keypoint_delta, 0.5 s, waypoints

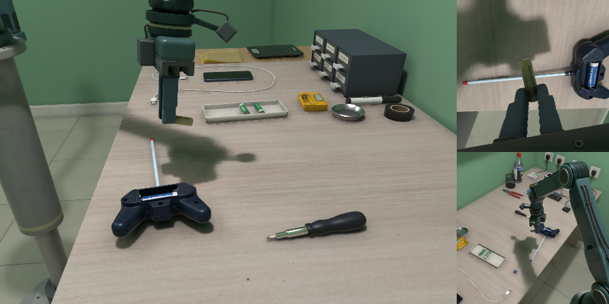R -100 232 517, -11 99 -12, 37 -7 -93, 13. Camera 1096, 0 51 86, 100 1 0

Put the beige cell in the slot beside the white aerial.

R485506475495498496485498502
